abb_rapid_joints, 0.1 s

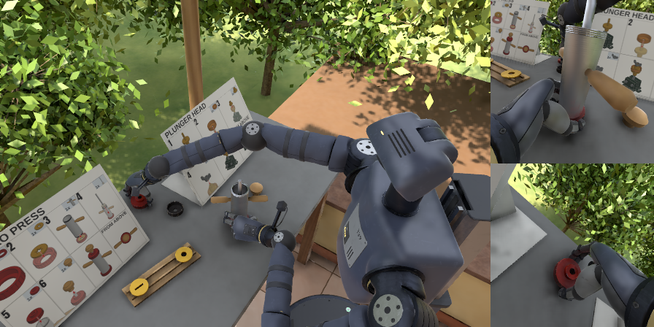R joints 88 21 -113 42 -106 49 -120, 774 -276 837, 0 0 -100, 92 -40 0, 64, tips 15 5 125, 24 85 126, 6 83 126, -10 40 66, -21 39 60. L joints 42 5 -87 106 -16 -65 120, 413 -224 839, 18 -75 -64, -98 -6 -21, 64, tips 18 -15 124, 21 -98 125, 1 -90 130, -10 -40 65, -22 -39 59. Torso joints 637. Base. Camera 384 550 1858, 2 -71 -70, -100 -6 3
T_ROB_R: MoveAbsJ [87.9,21.0,-113.1,42.2,-106.1,48.8,-120.5], vmax, fine, tool0;
T_ROB_R: g_MoveTo 64.4;
T_ROB_R: Set_thumb [14.9,4.7,124.9];
T_ROB_R: Set_index [23.9,84.9,125.7];
T_ROB_R: Set_middle [6.1,83.1,125.5];
T_ROB_R: Set_ring [-10.0,40.1,66.4];
T_ROB_R: Set_little [-21.3,39.1,59.8];
T_ROB_L: MoveAbsJ [42.0,5.0,-87.1,105.8,-16.3,-65.0,119.9], vmax, fine, tool0;
T_ROB_L: g_MoveTo 64.3;
T_ROB_L: Set_thumb [17.9,-14.7,124.4];
T_ROB_L: Set_index [20.5,-98.3,125.3];
T_ROB_L: Set_middle [1.3,-89.6,130.3];
T_ROB_L: Set_ring [-9.8,-40.2,65.3];
T_ROB_L: Set_little [-21.6,-39.3,59.2];
Set_torso [636.5];
Set_base [0.0,0.0,0.0];

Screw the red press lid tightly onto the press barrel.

T_ROB_R: MoveAbsJ [87.9,20.9,-113.0,42.0,-106.1,48.8,-120.7], vmax, fine, tool0;
T_ROB_R: g_MoveTo 58.5;
T_ROB_R: Set_thumb [14.9,5.1,124.9];
T_ROB_R: Set_index [23.9,80.3,125.7];
T_ROB_R: Set_middle [6.1,79.8,125.5];
T_ROB_R: Set_ring [-10.1,40.2,65.8];
T_ROB_R: Set_little [-20.5,39.2,59.5];
T_ROB_L: MoveAbsJ [41.9,5.1,-87.1,105.6,-16.2,-64.7,120.2], vmax, fine, tool0;
T_ROB_L: g_MoveTo 49.7;
T_ROB_L: Set_thumb [17.6,-28.1,123.1];
T_ROB_L: Set_middle [1.4,-75.1,128.9];
T_ROB_L: Set_ring [-9.9,-40.2,66.8];
T_ROB_L: Set_little [-21.4,-39.3,59.3];
Set_base [0.2,0.0,0.0];
